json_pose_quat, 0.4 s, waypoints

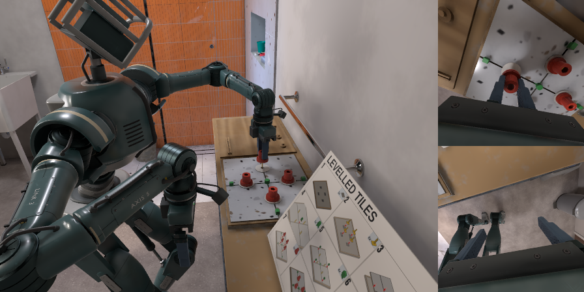R 319 -286 128, -1 0 -100, 16 -99 0, 110. L 478 199 87, 0 0 -100, 44 -90 0, 25. Base. Camera 494 -786 635, -16 87 -46, 99 15 -5
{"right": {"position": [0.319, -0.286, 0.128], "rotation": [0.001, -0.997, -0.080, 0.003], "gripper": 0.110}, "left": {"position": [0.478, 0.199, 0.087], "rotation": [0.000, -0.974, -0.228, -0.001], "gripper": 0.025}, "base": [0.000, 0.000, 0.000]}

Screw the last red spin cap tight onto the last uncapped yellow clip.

{"right": {"position": [0.319, -0.286, 0.129], "rotation": [0.007, -0.997, -0.080, 0.006]}, "left": {"position": [0.478, 0.198, 0.079], "rotation": [-0.001, -0.974, -0.226, -0.003], "gripper": 0.018}}
